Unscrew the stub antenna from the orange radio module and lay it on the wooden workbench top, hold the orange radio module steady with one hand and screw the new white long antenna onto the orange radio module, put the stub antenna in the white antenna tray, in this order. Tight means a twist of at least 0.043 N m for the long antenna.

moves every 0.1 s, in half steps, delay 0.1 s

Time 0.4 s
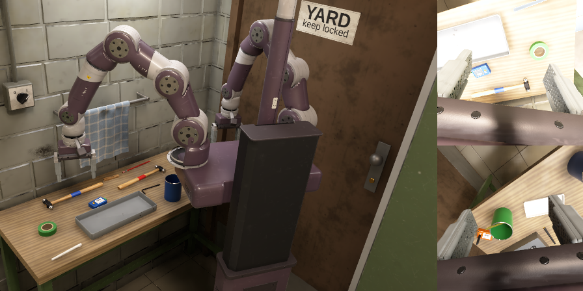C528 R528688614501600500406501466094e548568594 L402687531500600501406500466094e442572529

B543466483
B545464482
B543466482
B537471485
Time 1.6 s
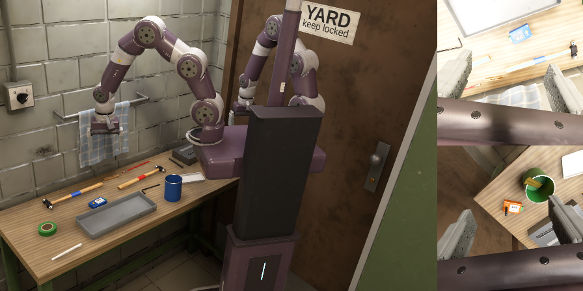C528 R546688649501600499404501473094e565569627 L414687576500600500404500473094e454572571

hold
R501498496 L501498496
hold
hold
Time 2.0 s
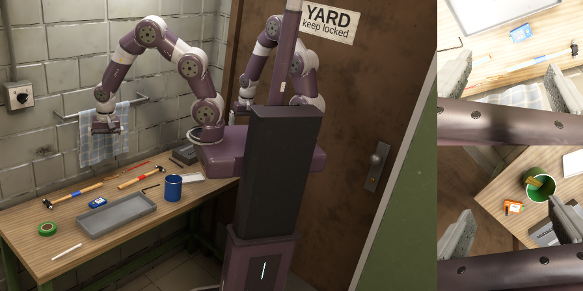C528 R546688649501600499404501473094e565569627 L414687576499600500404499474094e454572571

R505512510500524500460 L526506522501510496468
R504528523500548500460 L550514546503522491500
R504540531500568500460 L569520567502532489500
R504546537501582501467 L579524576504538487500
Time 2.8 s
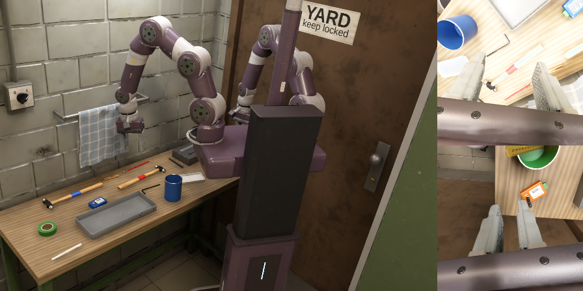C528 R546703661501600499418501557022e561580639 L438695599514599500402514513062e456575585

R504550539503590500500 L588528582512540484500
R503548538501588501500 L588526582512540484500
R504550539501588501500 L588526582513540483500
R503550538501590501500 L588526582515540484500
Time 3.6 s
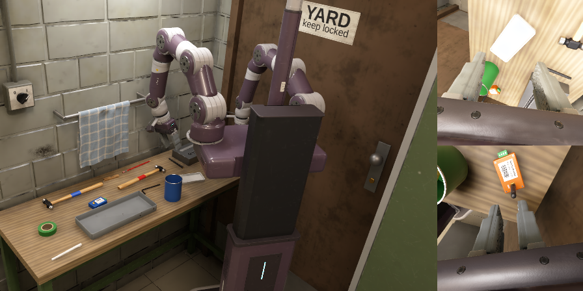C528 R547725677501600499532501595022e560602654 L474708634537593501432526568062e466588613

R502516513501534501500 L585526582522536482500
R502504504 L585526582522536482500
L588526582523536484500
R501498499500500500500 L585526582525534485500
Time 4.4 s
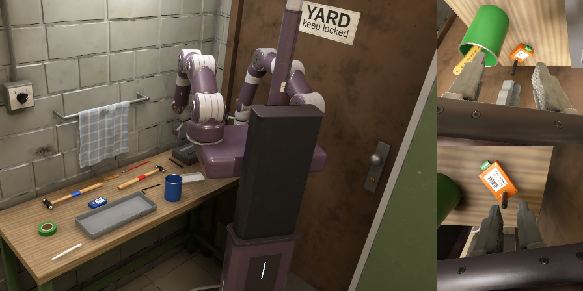C528 R547728680500600499552500586022e561607656 L510720669558582501482511598062e484611634

L577538552518520489500
L572546534514512494500
L569554517
L563556506504500498500
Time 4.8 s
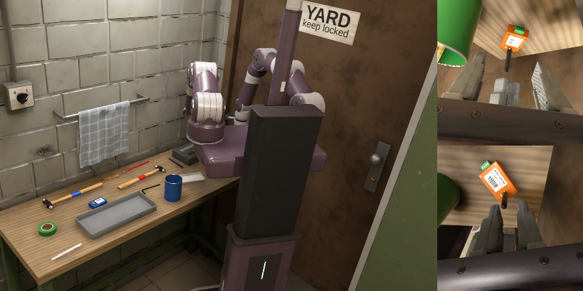C528 R547728680500600499552501586022e561607656 L526729679563578501497501600062e493625639

L554552501
L541540500
L524522501
hold
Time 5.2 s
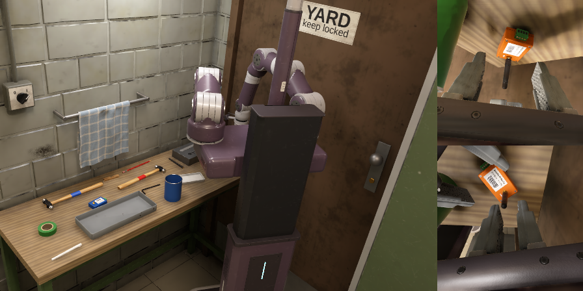C528 R547728680500600499552501586022e561607656 L537739679563577502497500600062e501636640

hold
hold
hold
hold
R501496496
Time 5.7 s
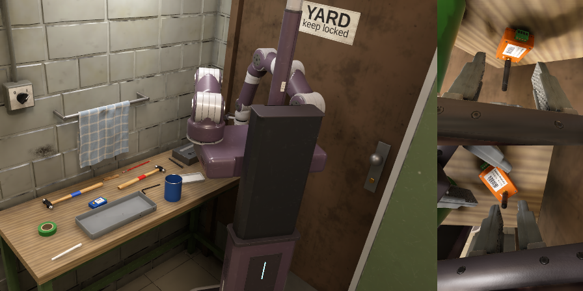C528 R547728680500600499552501586022e561607656 L537739680564577502496500600062e501637640

L500496497
hold
hold
hold
R497510494 L503508500500500500495
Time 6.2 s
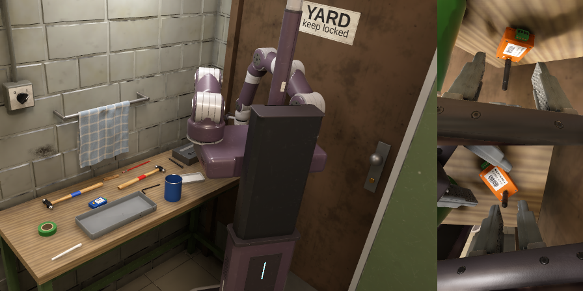C528 R547728680500600499552501586022e561607656 L537739679564577503496500600062e501637640

R495522490503500500500 L506516503500498500500
R497530489 L507522504
R498530493 L509524503
R500526494 L508524500
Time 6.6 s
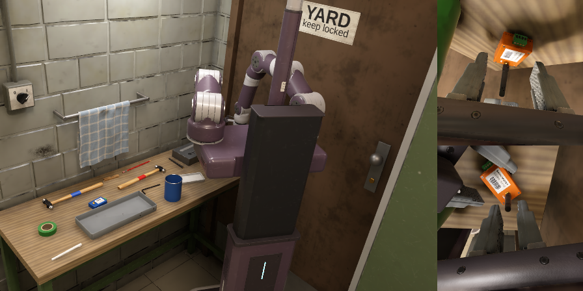C528 R547732678500600500552500586022e559610656 L538742680564577503495500600057e502640640

R500520497 L508520500501498501500
R501510499 L507518498
R501502499 L506514500
L503508497500500500500
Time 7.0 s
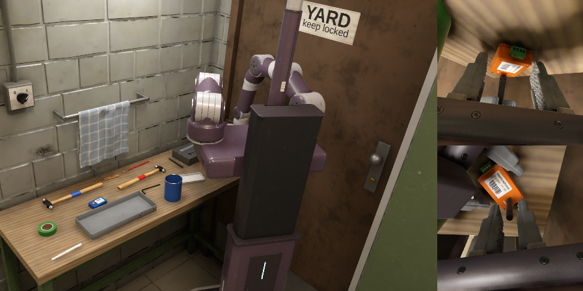C528 R547737678500600500552500586022e559614657 L540747681563577503495500600057e503645639

L501500499
hold
hold
L500498497500500500460
L500498497500500500460
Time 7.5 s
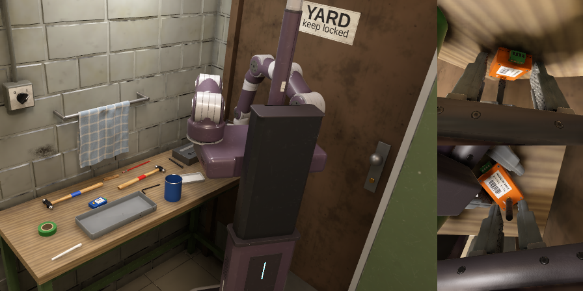C528 R547737678500600500552500586022e559614657 L540748681563577503495500600057e503647639

L500498497500500500460
L500498497500500500490
L500498497500500500490
L501498499500500500490
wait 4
R503500503
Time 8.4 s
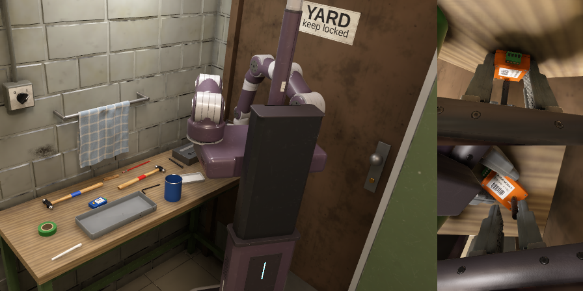C528 R547737678500600500552500586022e559614657 L540748681563577503495500600039e503647639

R506500508
R506500508
R502498504
hold
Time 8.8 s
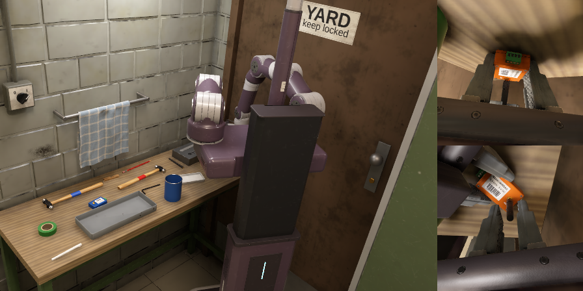C528 R548737680500600500552500586022e560615657 L540748681563577503495500600039e504647639

hold
R500498497500500500478
hold
hold
hold
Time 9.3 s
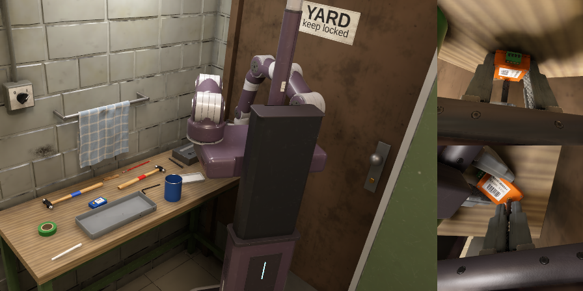C528 R547737680500600500552500586007e560615657 L540748681563577503495500600039e504647639

R500498497500498500500
R500498497500488500500
R501498499500472500500
R501498499500436500500
R501498499501402499500
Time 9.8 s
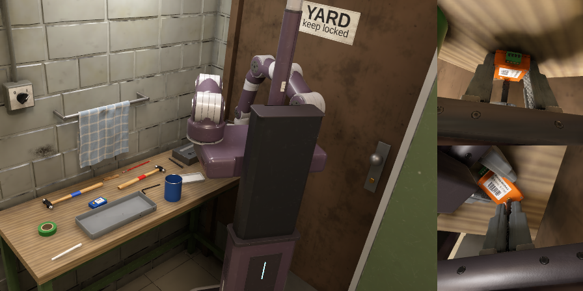C528 R547737680500600500538500592007e560615657 L540748681563577503495500600039e503647639

R500498497501386499500
R500498497501382499500
R500498497501382499500
R501498499501382499500
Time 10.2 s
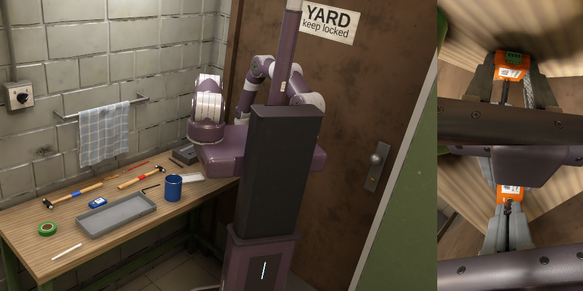C528 R547737680500600500458500591007e560615657 L540748681563577503495500600039e503647639

R501498499500380497500
R501498499500380497500
R500498497501380499500
R500498497501382499500
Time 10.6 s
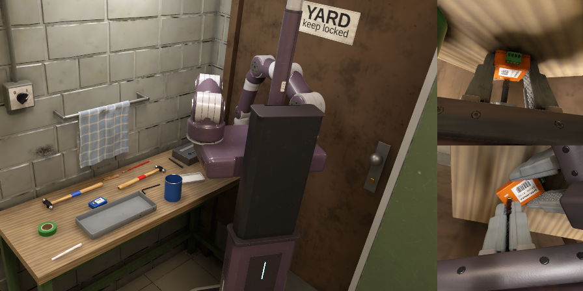C528 R547737680500600500403500525007e560615657 L540748681563577503495500600039e503647639

R500498497501382499500
R501498499501382499500
R503498497501382499500
R503498497501380499500
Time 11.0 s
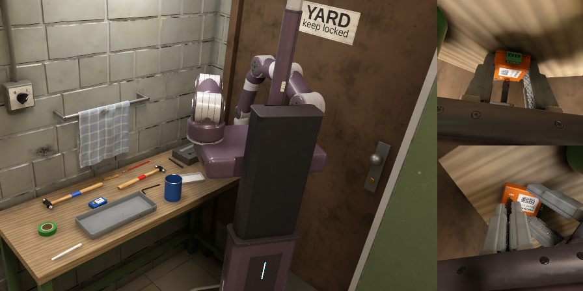C528 R547737680500600500418500443007e560615657 L540748681563577503495500600039e504647639

R501498499501380499500
R501498499501382499500
R501498499501382499500
R501498499503390500500 L497498497
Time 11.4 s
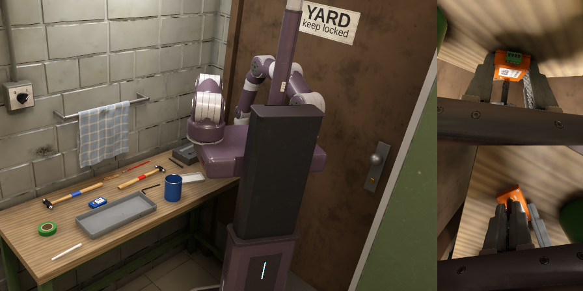C528 R547737680500600499491499400007e560615657 L540748681563577503495500600039e504647639

R501498499503430500500
R501498499501474499500
hold
hold
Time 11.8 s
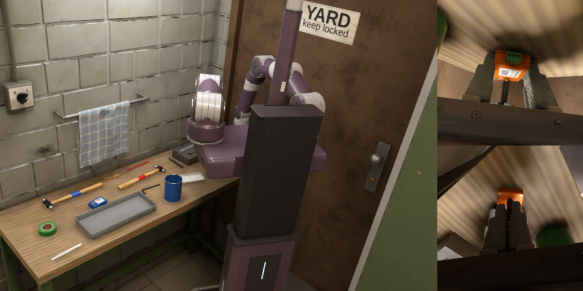C528 R547737680500600500533500406007e560615657 L540748681563577503495500600039e504647639

R501498499503512500514
R501498499501528501509
R501498499500562500500
R501498499500594500500
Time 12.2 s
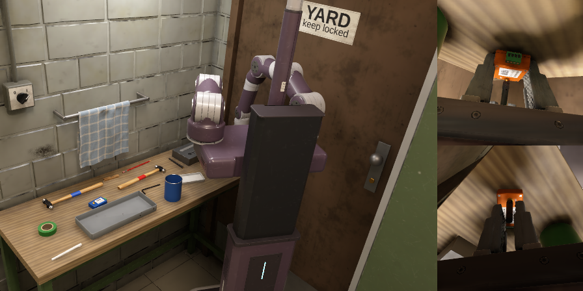C528 R547737680500600500519500402016e560615657 L540748681563577503495500600039e503647639

R501498499500610500500
R500498500499612501500
R499498499500612503500
R500498497500612500500
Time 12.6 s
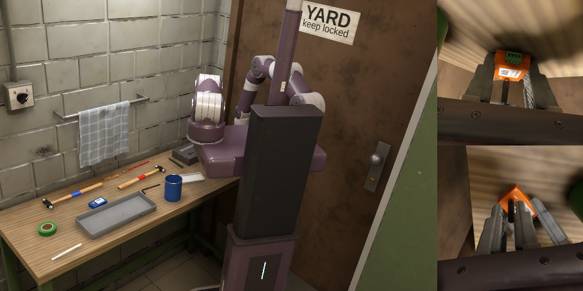C528 R547737680500600500444500417016e560615657 L540748681563577503495500600039e503647639

R500498497500614500500
R501498499500612503500
R501498499500612503500
R501498499499612501500
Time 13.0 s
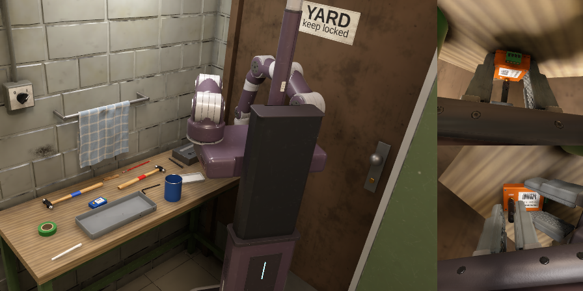C528 R547737680500600500401500485016e560615657 L540748681563577503495500600039e503647639

R500498497499612501500
R500498497499612501500
R499498499500612500500
R499498499501612501500
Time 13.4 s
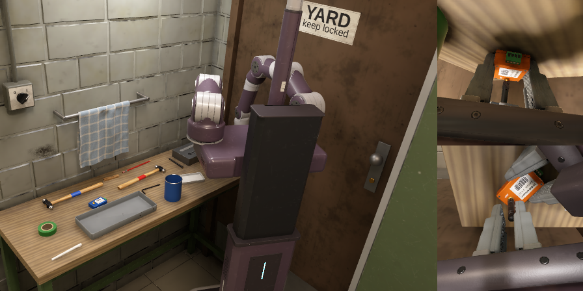C528 R547737680500600500422500563016e560615657 L540748681563577503495500600039e503647639

R500498497501612501500
R501498499499610501500
R501500499499612501500
R501500499501614501500
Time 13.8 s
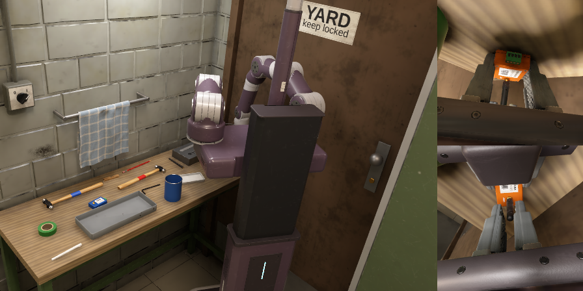C528 R547737680500600500493500600016e560615657 L540748681563577503495500600039e503647639

R500498497501612501500
R500498497499604501500
R500498497500566500500
hold
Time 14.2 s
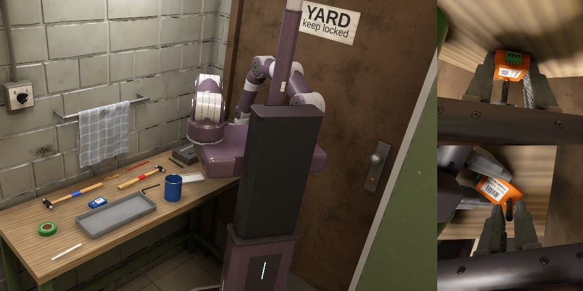C528 R547737680500600500564500577016e560615657 L540748681563577503495500600039e503647639

hold
R500498500
R500498500500498500484
R501498499500488500500
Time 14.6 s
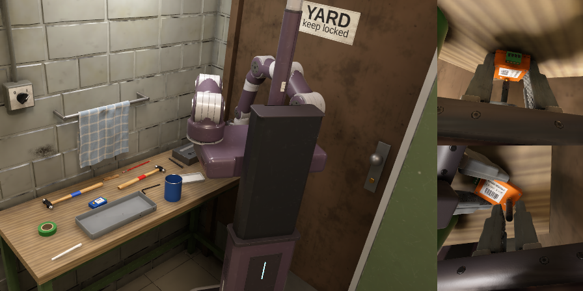C528 R547737680500600500567499574016e560615656 L540748681563577503495500600039e503647639

R500498497500472500500
R501498499500440500500
R501498499500408500500 L500498497
R501498499501392499500
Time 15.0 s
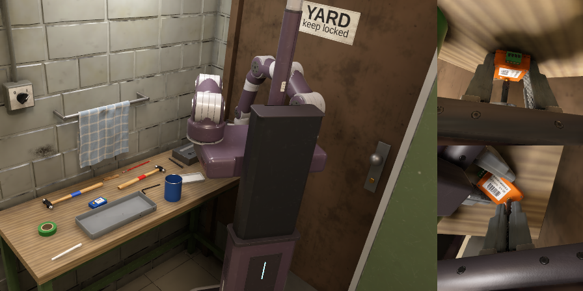C528 R547737680500600500541500591007e560615657 L540748681563577503495500600039e503647639

R501498499501386499500
R501498499501388499500
R501498499501388499500
R501498499501386499500
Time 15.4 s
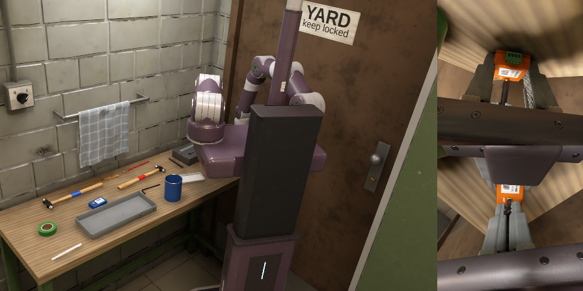C528 R547737680499600500461500592007e560615657 L540748681563577503495500600039e503647639

R501498499501388499500
R501498499503388497500
R501498499503388497500
R500498497501388499500
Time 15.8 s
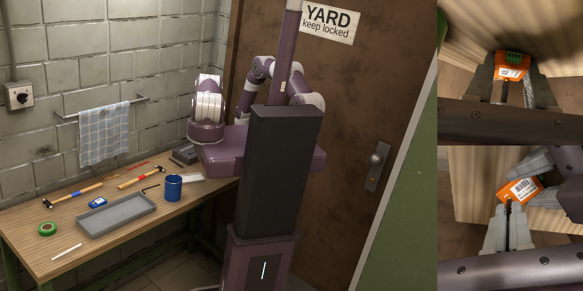C528 R547737680500600500406500534007e560615657 L540748681563577503495500600039e503647639

R501498496501388499500
R503498497501388499500
R503498497501388499500
R501498499503388497500
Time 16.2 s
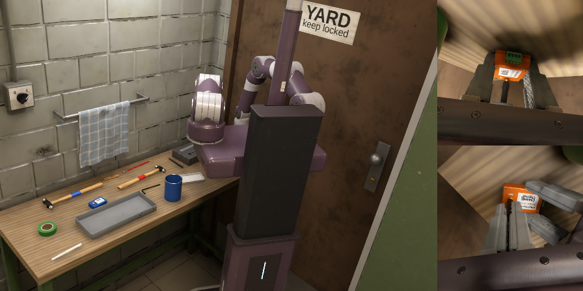C528 R547737680499600500411499454007e560615656 L540748681563577503495500600039e503647639

R501498499503388497500
R501498499501388499500
R501498499501388499500
R501500499501388499500
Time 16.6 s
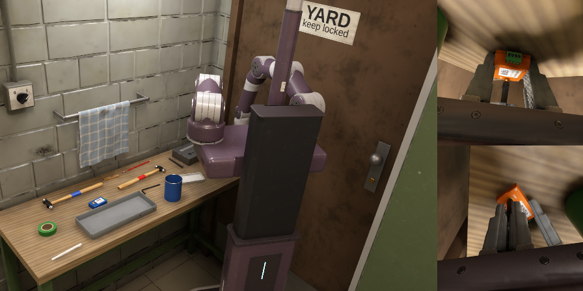C528 R547737680499600500473500404007e560615656 L540748681563577503495500600039e504647639

R501500499501396499500
R503500500501432499500
hold
R503500500503496500500
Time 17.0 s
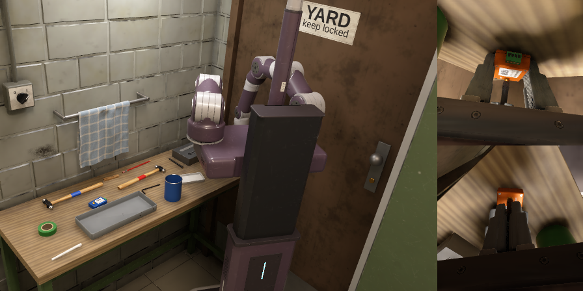C528 R547737680500600499533500406007e560616656 L540748681563577503495500600039e504647639

hold
hold
R501498499500500500500
hold
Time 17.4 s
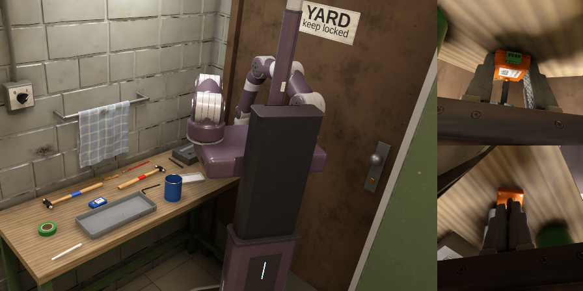C528 R547737680499600500534500406007e560615656 L540748681563577503495500600039e504647639

hold
hold
R500498497500500500500
hold
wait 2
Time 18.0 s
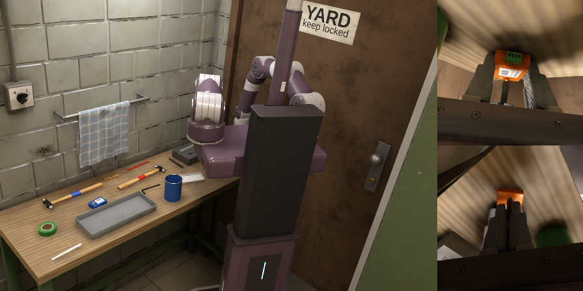C528 R547737680499600500535500406007e560615656 L540748681563577503495500600039e503647639

R501498499500504500514
R503498500501514499509
R501498501501530499500
R500498500500562500500
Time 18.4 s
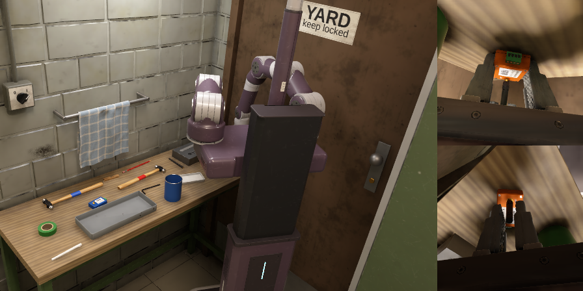C528 R547737680500600500528500404016e560615656 L540748681563577503495500600039e503647639

R500498497501594501500
R500498497501608501500
R501498499499612501500
R501500499499612501500
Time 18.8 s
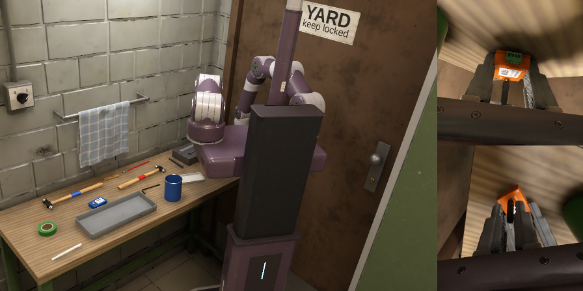C528 R547737680500600501462501408016e560615656 L540748681563577503495500600039e503647639

R501500499499612501500
R500498497499612501500
R500498497499612501500
R499498499501612501500
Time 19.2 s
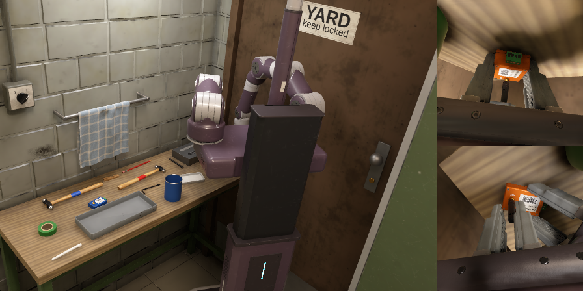C528 R547737680500600500406500465016e560616656 L540748681563577503495500600039e503647639

R500498497501612501500
R500498497499612501500
R501498499499612501500
R501498499499612501500
